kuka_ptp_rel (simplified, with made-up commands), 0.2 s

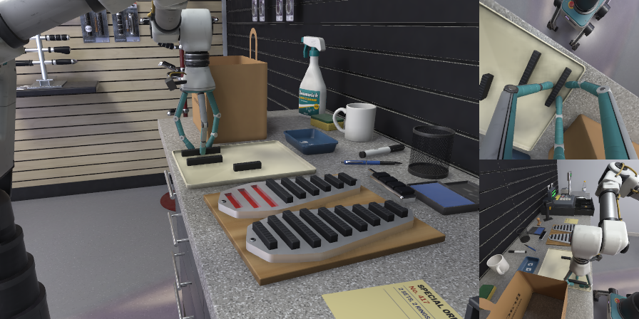R joints 118 6 -105 108 109 -72 -3, 470 134 19, 0 0 -100, -14 99 0, 31, tips 0 -22 199, 19 11 200, -19 11 200. Torso joints 288. Base. Camera 432 -833 323, 13 94 -33, 99 -14 -1

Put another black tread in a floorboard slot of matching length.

GRIP(14.1)
SET_thumb({thumb_x 0.0, thumb_y 11.4, thumb_z -0.4})
SET_index({index_x -6.7, index_y -4.9, index_z -0.9})
SET_middle({middle_x 6.7, middle_y -3.9, middle_z -0.9})
